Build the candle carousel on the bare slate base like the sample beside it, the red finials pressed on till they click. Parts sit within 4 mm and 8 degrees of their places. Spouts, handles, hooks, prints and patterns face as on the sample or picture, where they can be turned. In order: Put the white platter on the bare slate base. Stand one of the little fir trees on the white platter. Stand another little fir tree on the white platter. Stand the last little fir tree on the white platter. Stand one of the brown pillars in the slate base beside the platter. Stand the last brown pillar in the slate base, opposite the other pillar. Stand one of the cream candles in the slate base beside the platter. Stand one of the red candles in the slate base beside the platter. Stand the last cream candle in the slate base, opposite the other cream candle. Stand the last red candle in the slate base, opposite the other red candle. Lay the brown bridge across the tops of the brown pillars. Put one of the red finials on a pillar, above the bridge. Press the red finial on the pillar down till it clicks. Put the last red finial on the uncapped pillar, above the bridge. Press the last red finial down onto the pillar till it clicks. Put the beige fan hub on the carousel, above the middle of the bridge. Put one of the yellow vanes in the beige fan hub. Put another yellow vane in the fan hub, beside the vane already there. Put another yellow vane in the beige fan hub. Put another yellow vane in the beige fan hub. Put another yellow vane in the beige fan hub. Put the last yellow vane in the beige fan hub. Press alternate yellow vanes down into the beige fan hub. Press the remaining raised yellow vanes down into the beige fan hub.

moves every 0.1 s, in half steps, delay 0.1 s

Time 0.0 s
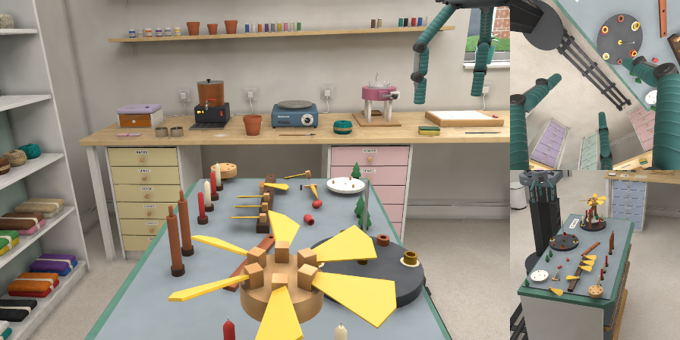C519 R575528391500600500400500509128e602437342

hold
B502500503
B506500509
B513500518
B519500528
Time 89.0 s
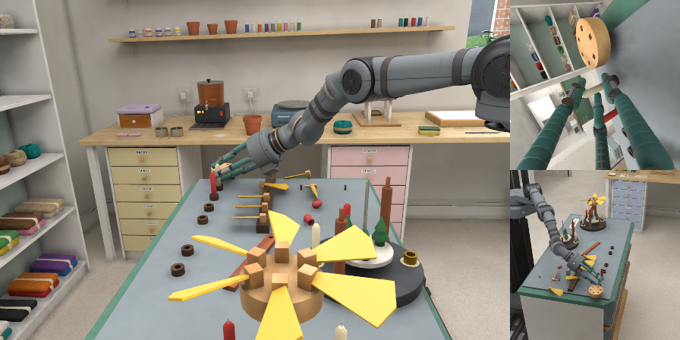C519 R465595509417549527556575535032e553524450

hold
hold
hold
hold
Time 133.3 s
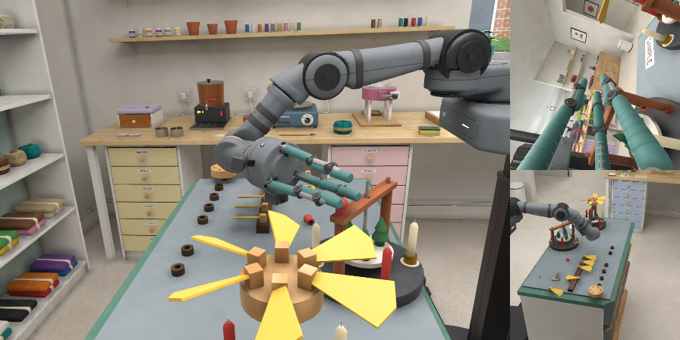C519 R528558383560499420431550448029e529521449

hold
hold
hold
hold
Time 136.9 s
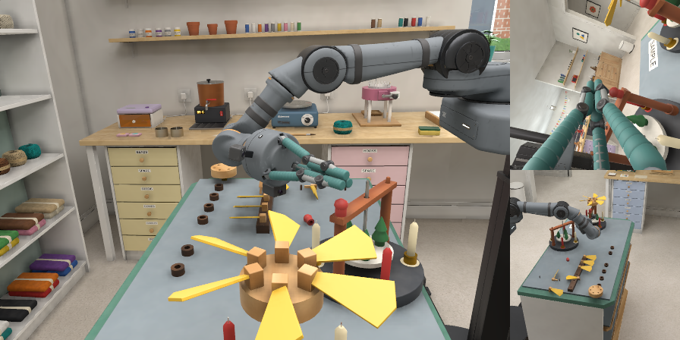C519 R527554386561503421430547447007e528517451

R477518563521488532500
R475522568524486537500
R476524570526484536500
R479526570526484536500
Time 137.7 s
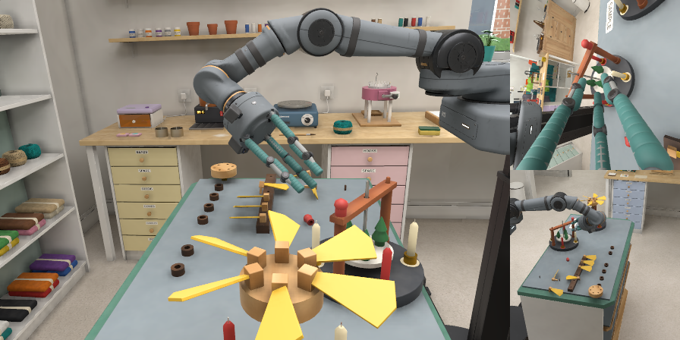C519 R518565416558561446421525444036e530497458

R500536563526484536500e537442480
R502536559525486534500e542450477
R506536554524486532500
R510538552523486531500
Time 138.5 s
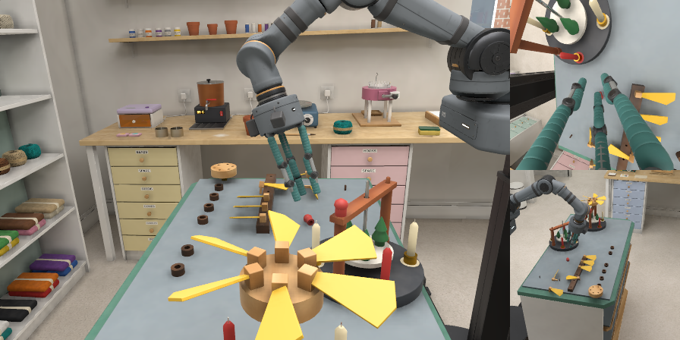C519 R521582439526594480425507434036e549478451

R509534543520488526500
R509532543520490526500
R510530541517490525500
R509526532515490521500
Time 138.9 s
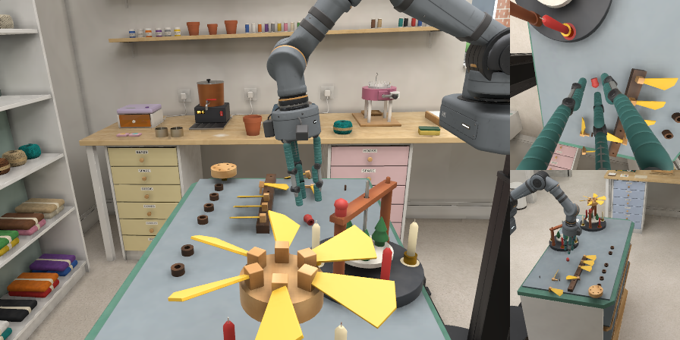C519 R523589449508599494430501429036e559474448

R505522525512494516500
R502526515508496509500
R500530507
R499520503503500501500
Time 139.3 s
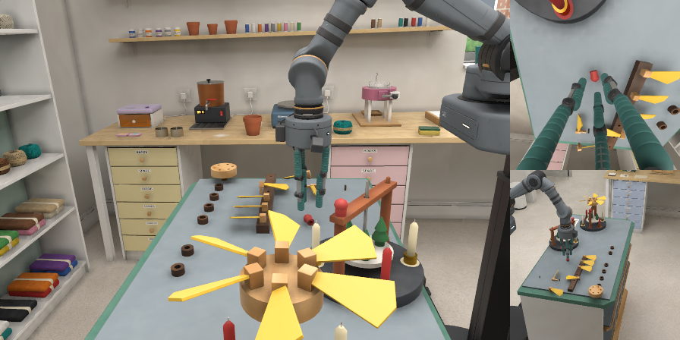C519 R524595452500600500432500427036e561475448

hold
R502500499
hold
hold
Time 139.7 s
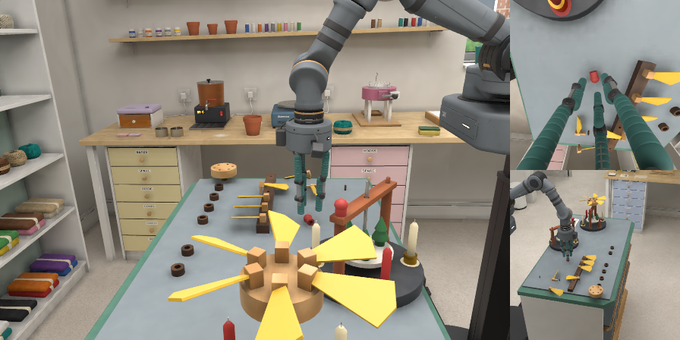C519 R524595452500600500432500427036e561476448

R500516500
R502532499
R502538499
R500532500
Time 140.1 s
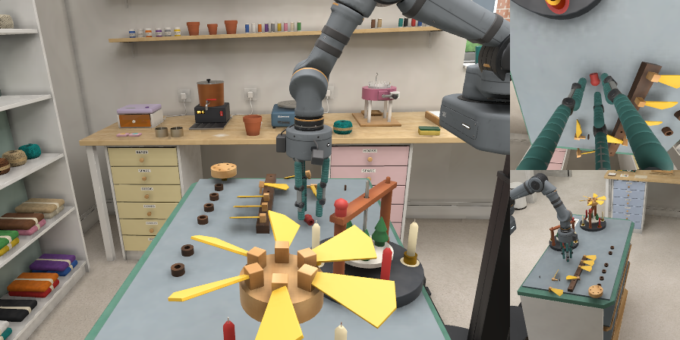C519 R524601452500600501432501427036e558480448

R500520500
hold
hold
R500500500500500500464
hold
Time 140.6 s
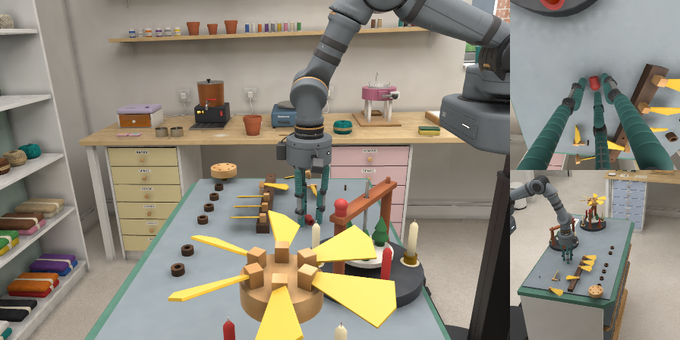C519 R524603452500600500432500427036e557481448

hold
hold
hold
hold
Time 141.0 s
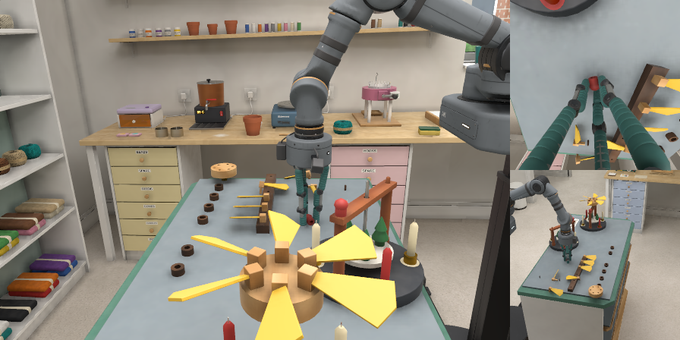C519 R524603452500600500432500427022e558481448

hold
hold
hold
hold
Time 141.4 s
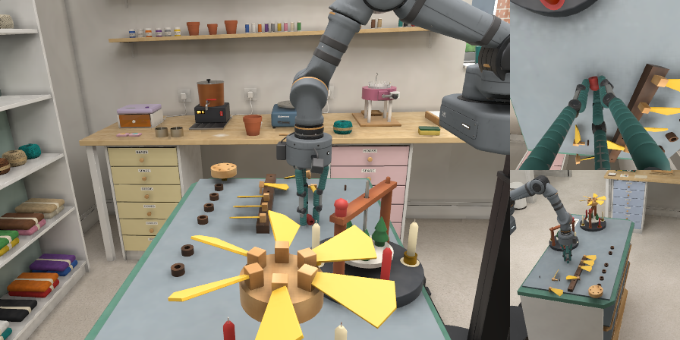C519 R524603452500600500432500427021e558481448

Re484490505
Re470484508
Re471484510
Re476484510
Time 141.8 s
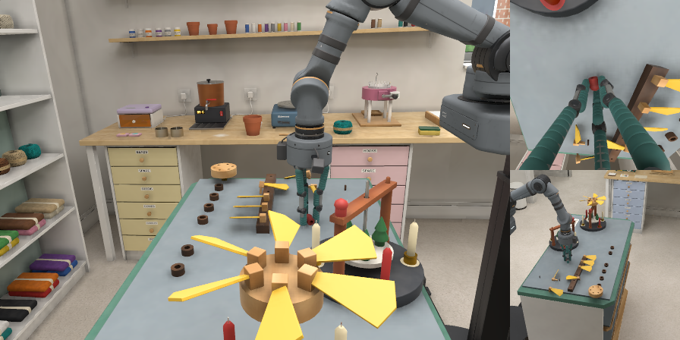C519 R524603452500600501432501427021e555479449

Re476488510
Re477490509
Re476492510
Re480490509
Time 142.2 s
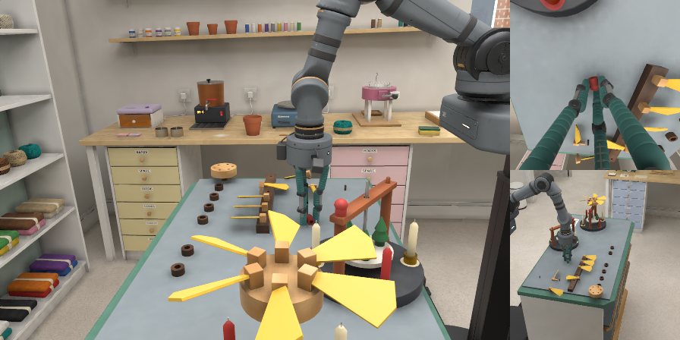C519 R524603452500600501432501427021e550476450

Re480492509
R499500498e477494509
Re479494508
Re482496508
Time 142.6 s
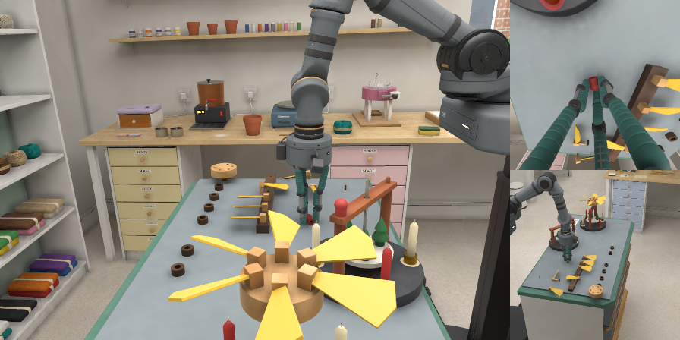C519 R524603452500600501432501427021e544474452

hold
Re486498508
hold
R500494500e493492509
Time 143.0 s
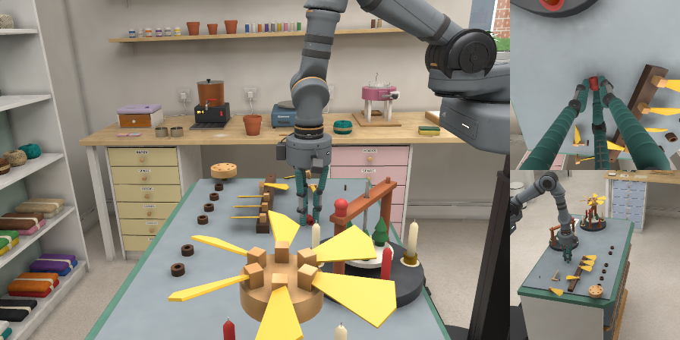C519 R524603452500600501432501427021e541473454

R502480499501498502500
R503470498504498502500
R507468491509498504500
R511470487517496506500
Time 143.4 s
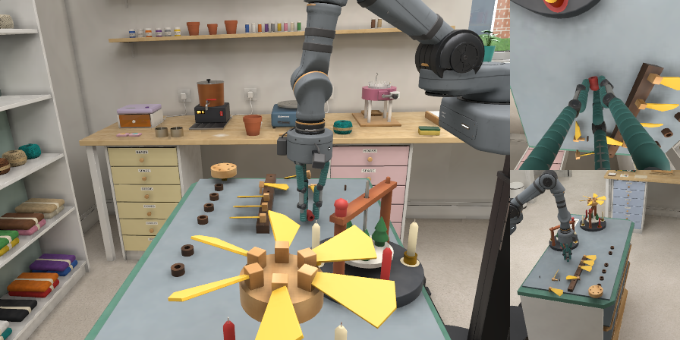C519 R525599452498600502433501426021e545468452

R512468486522496510500
R514464485523496512500
R516458484526496513500
R516454484529494513500
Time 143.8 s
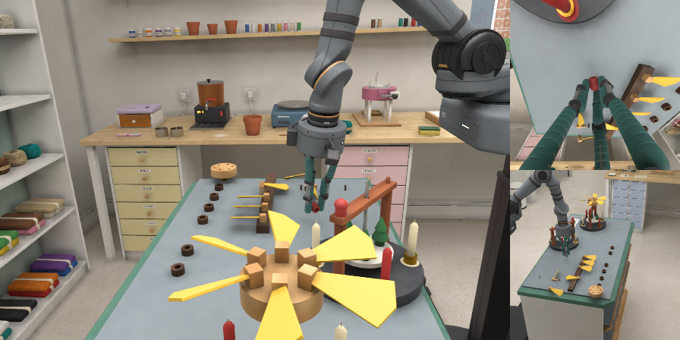C519 R528593449492599514435506425021e554465442

R517450481532494516500
R517448478532494516500
R519446477532494516500
R521446476533492517500
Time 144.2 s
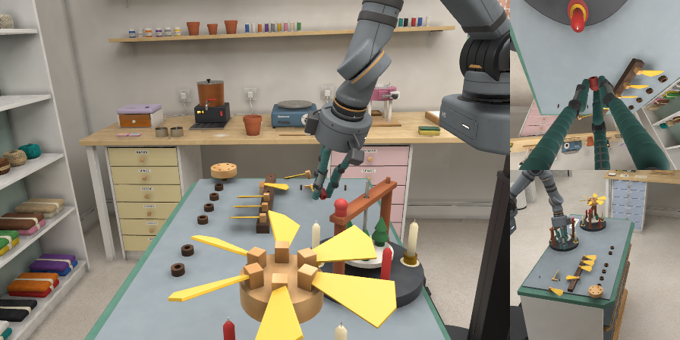C519 R532581444479591537437516424021e573460424

R521444473536492518500
R526442469539492519500
R533442465543492521500
R537444460544490523500
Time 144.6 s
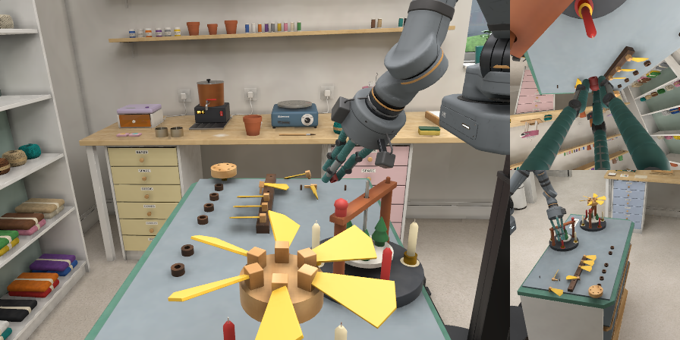C519 R536570440466577554439526425021e582460413

R539448456544490523500
R542458452545492522500
R544472449545492522500
R548482444543490521500
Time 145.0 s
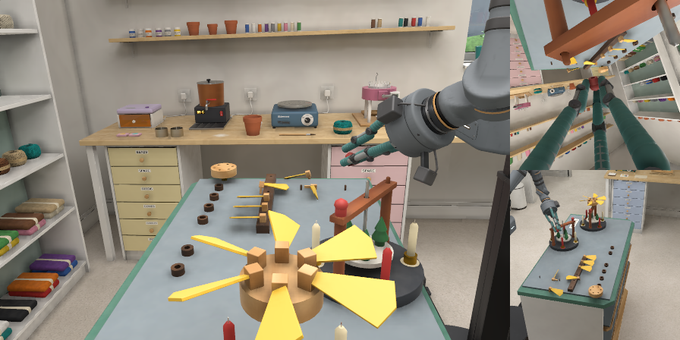C519 R545558429449545573438540432021e597472389

R551488444540490521500
R548492451536492518500
R534496464527494514500
R521504476517496509500
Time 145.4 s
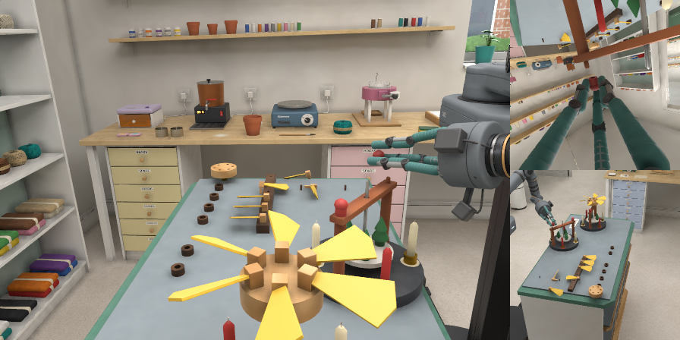C519 R556555418439515578436549441021e607489374

R510518489508498502500
R502522496503500501500
R500514500
hold
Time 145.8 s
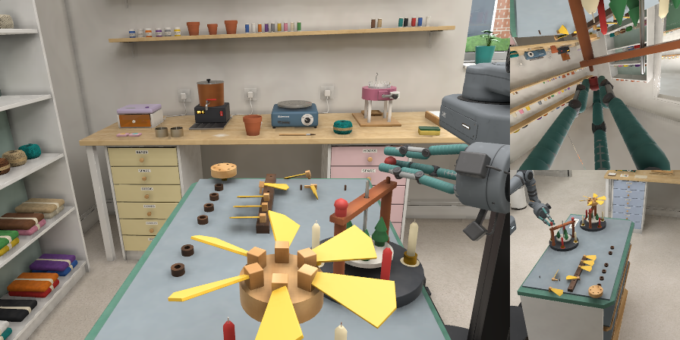C519 R558558415438508578435550443021e608495371

hold
hold
hold
R500502500
R500506500502500499500
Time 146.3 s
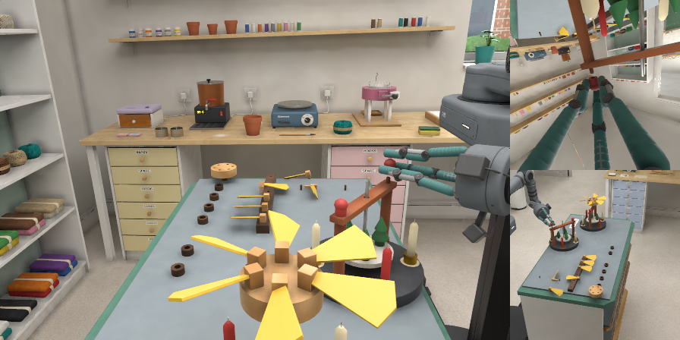C519 R558559415438509578435550443021e608495371

R500510500
R498512501
R498512501
R500512500
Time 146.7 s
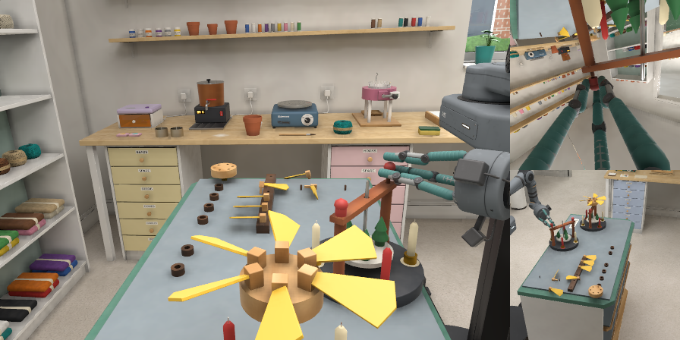C519 R558560416438509578435551443021e608497371

R500510500
R500510500
R500510500
R500508500
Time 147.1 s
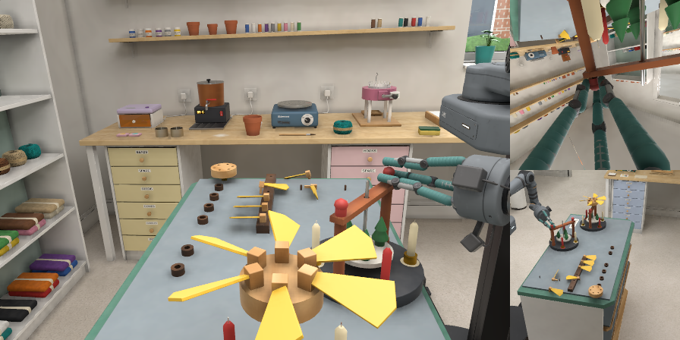C519 R557563416438509578435550443021e607499370

hold
hold
hold
R500502500499500498511
R500498500500500500500
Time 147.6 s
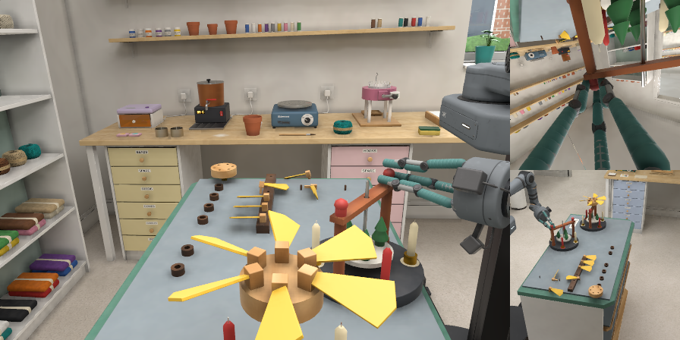C519 R558563416438508578435550443021e607500370

R498484501504500502500
R498472504505500504500
R496474505508500505500
R496482505510500508500
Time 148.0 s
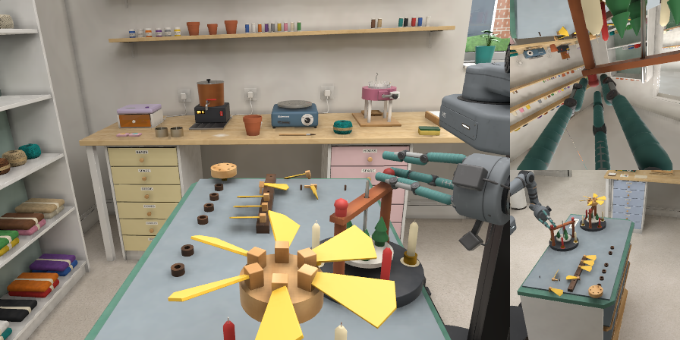C519 R557560416438506578434550444032e607499370

hold
hold
hold
hold
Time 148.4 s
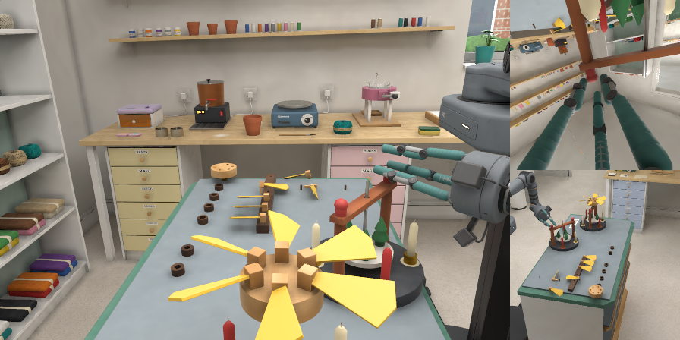C519 R557558416438500578432550446032e606500370

R500500500500500500468
hold
hold
hold
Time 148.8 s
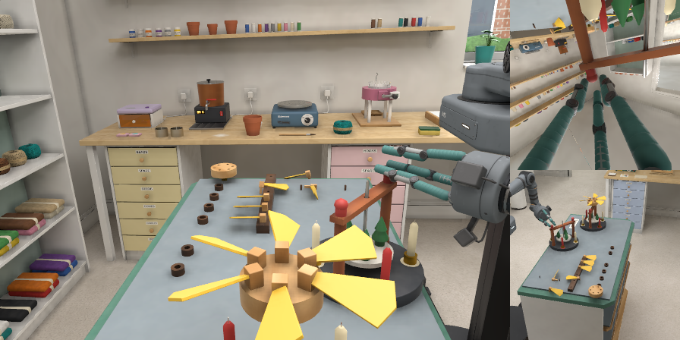C519 R557558416438500578432550446020e606500370

hold
hold
R500502500
R500508500
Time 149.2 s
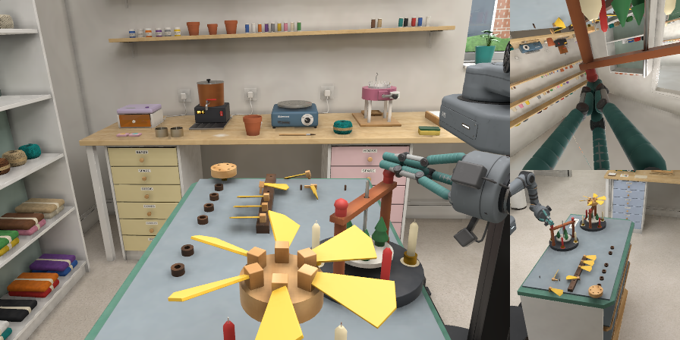C519 R557558416438500578432550446002e606500370

R500512500
R500512500
R497512499
R496514498
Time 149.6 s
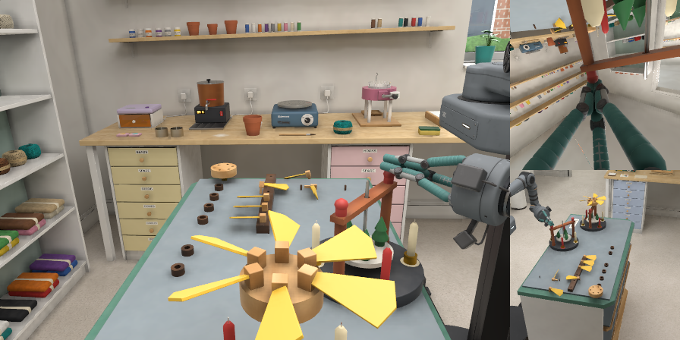C519 R557559417438499579432550447002e606502370

R496516498
R496518498
hold
R494520497
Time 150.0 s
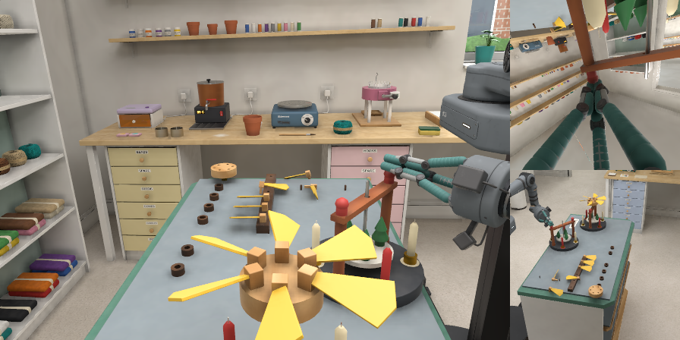C519 R557559417438498579431549447002e606503370

hold
hold
R494502497
R494486497
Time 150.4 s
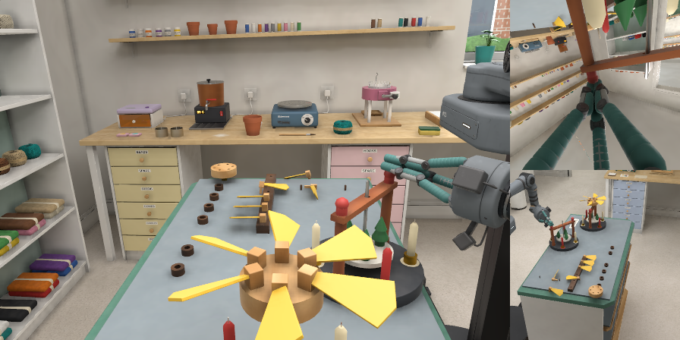C519 R557559417438498579431549447002e606503370

R497468499
R501462502
R503476501
hold
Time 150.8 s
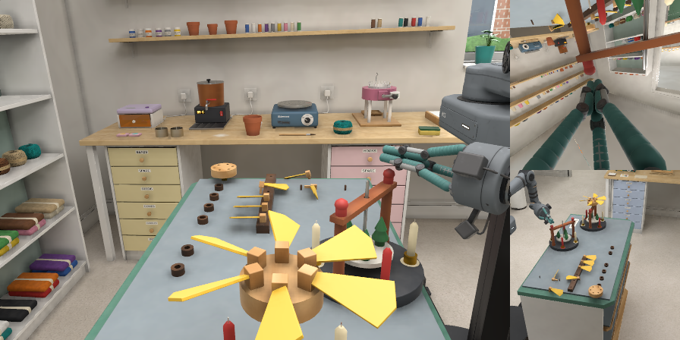C519 R557553417438501578433550446002e607495371

hold
hold
R503500501501500502500
R504502502
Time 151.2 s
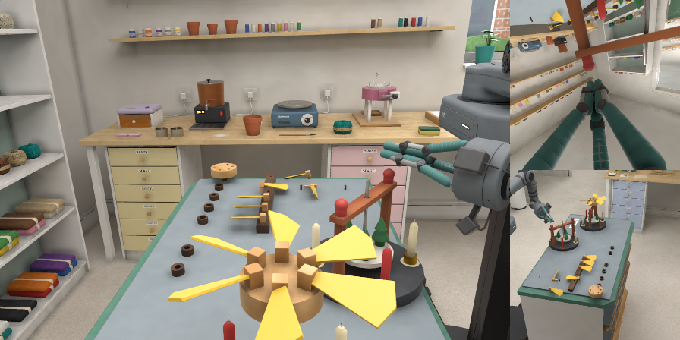C519 R557553416438500578432550446002e607496371

R504504502502500503500
R504504502
hold
hold
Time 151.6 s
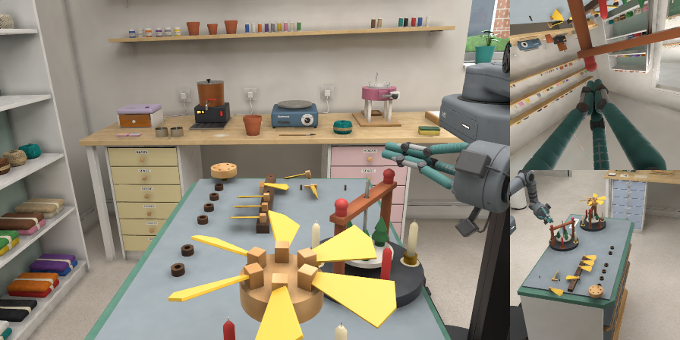C519 R558553417438498578431550447002e607497371

hold
R487488517492504502540
R471476538483510503540
R457468560473514502540
R446468574466516501540
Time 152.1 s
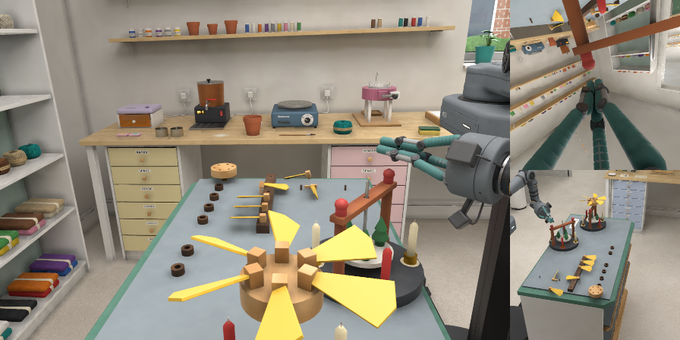C519 R553550422442504581428544446009e600487377

R440476584462518502540
R437490586462518502540
R436506584463518503540
R436518584463518503540
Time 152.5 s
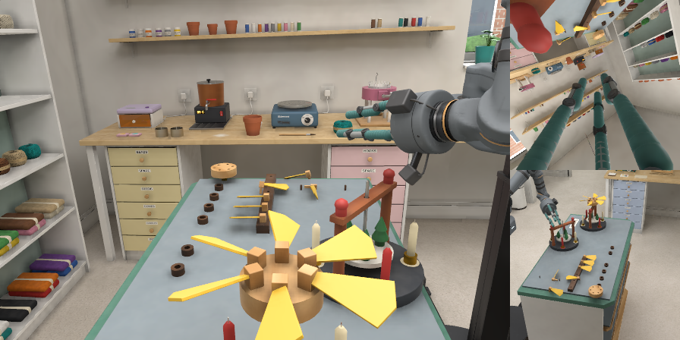C519 R542546438452525584422530446040e589472392

R438526583464518502540
R439532582464518502538
R437536581464516502500
R438538580464514502500
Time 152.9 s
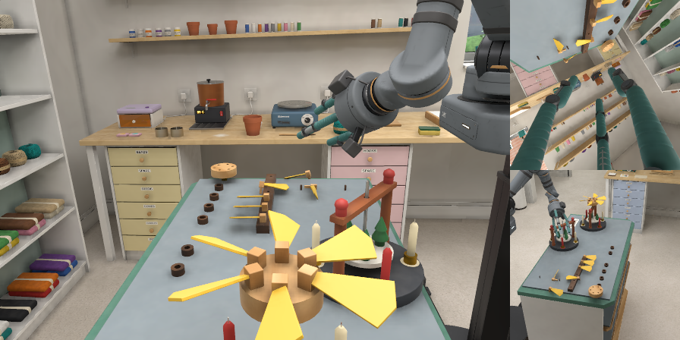C519 R528552456463548580413513452075e576463412

R438538580464516502500
R438536580464516502500
R437536579464516502500
R438536580463516503500
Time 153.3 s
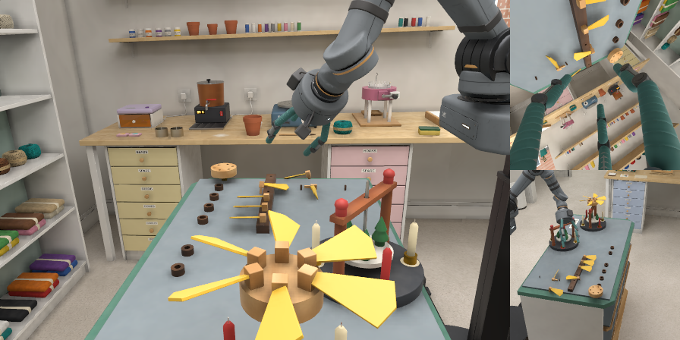C519 R514560474472567569408501461095e565461432

R438536580463516503500
R441536577464514502500
R444534570466514501500
R447530564469512502500
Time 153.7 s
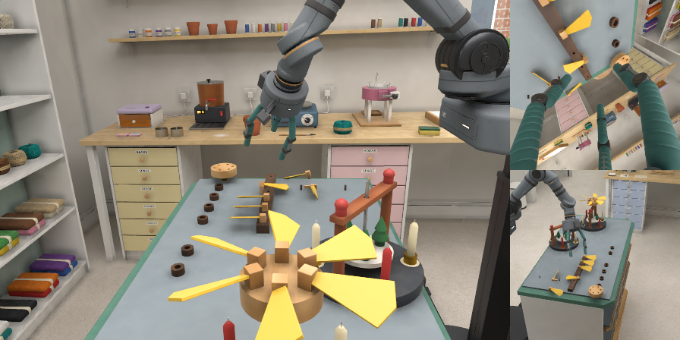C519 R499569493479585549403490477095e553463458

R451528559472510503500
R455526554474510504500
R455526554473512502500
R454528555472512503500
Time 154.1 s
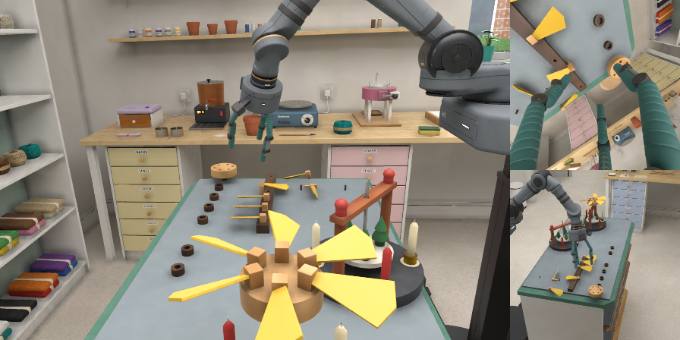C519 R489575506482593533402485489095e544468476

R451532559470512501500
R451532559469512502500
R454530555470512504500
R458526550474510504500
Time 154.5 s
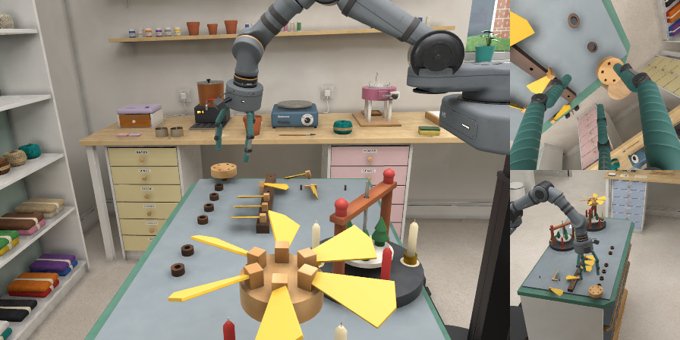C519 R478581520484598514401483503095e537479497

R467522535480508502500
R475520521485504502500
R483524507489502502500
R490528503
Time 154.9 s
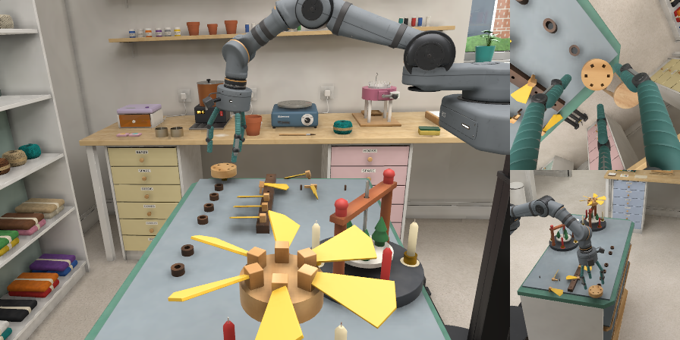C519 R471585528483599502402483511095e534490507

R495520499
hold
R500500500
hold
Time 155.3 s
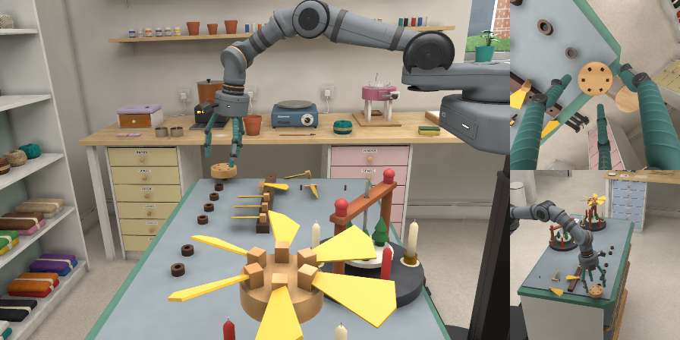C519 R470589527483599501402483511095e533492508

hold
hold
hold
R497512499
